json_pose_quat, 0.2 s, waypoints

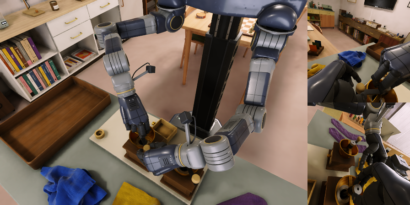R 571 -44 978, 2 0 -100, 51 86 1, 17, tips 14 31 124, 23 63 125, 6 64 125, -10 43 56, -22 42 51. L 620 14 973, -35 -66 -67, -89 46 1, 13, tips 15 -27 124, 15 -67 125, 6 -43 74, -10 -41 66, -21 -39 59. Base. Camera 855 217 1515, -56 -40 -73, -55 84 -4
{"right": {"position": [0.571, -0.044, 0.978], "rotation": [0.009, 0.263, 0.965, 0.000], "gripper": 0.017, "thumb": [0.014, 0.031, 0.124], "index": [0.023, 0.063, 0.125], "middle": [0.006, 0.064, 0.125], "ring": [-0.010, 0.043, 0.056], "little": [-0.022, 0.042, 0.051]}, "left": {"position": [0.620, 0.014, 0.973], "rotation": [0.349, 0.475, -0.781, 0.208], "gripper": 0.013, "thumb": [0.015, -0.027, 0.124], "index": [0.015, -0.067, 0.125], "middle": [0.006, -0.043, 0.074], "ring": [-0.010, -0.041, 0.066], "little": [-0.021, -0.039, 0.059]}, "base": [0.000, 0.000, 0.000]}

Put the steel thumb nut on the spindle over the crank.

{"right": {"position": [0.571, -0.044, 0.976], "rotation": [0.007, 0.436, 0.900, 0.001], "gripper": 0.002, "thumb": [0.015, 0.043, 0.121], "index": [0.022, 0.058, 0.123], "middle": [0.006, 0.058, 0.123], "ring": [-0.010, 0.042, 0.057]}, "left": {"position": [0.620, 0.014, 0.972], "gripper": 0.015, "thumb": [0.015, -0.025, 0.125], "index": [0.015, -0.068, 0.126], "little": [-0.021, -0.040, 0.059]}}
